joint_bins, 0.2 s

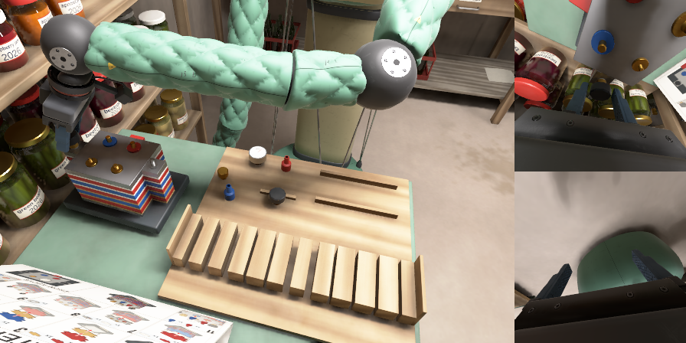R joints 23 -4 126 29 105 47 8, 267 -297 198, -36 34 -87, -87 -46 18, 110. L joints 61 -5 -70 73 55 -76 -1, 790 -373 995, 15 -39 -91, 94 34 1, 43. Torso joints 816. Base. Camera 1115 158 1441, -62 -25 -74, -37 93 -1

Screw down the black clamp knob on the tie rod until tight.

128 128 128 128 128 128 128 255 123 124 128 134 93 116 205 101 128 128 128 128
